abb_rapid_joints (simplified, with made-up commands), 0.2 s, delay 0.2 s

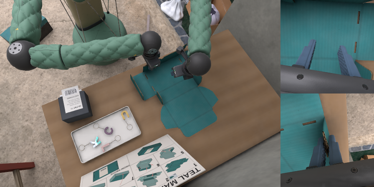R joints 90 33 -86 96 91 -90 -18, 815 -65 44, 1 7 -100, -99 14 0, 8. L joints 93 14 -91 58 103 -108 29, 928 22 61, -33 7 -94, 30 95 -4, 45. Torso joints 453. Base. Camera 1122 -373 849, -25 21 -94, 59 81 2
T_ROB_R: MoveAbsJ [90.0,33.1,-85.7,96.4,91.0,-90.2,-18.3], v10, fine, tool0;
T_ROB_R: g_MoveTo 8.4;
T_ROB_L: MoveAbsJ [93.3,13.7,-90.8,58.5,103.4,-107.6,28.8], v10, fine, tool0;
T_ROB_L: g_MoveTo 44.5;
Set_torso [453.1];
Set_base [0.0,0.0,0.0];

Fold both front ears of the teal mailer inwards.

T_ROB_R: MoveAbsJ [89.9,33.0,-85.7,96.3,91.0,-90.2,-18.5], v10, fine, tool0;
T_ROB_R: g_MoveTo 0.0;
T_ROB_L: MoveAbsJ [97.2,20.7,-91.0,72.9,101.8,-104.0,7.5], v300, fine, tool0;
Set_torso [451.7];
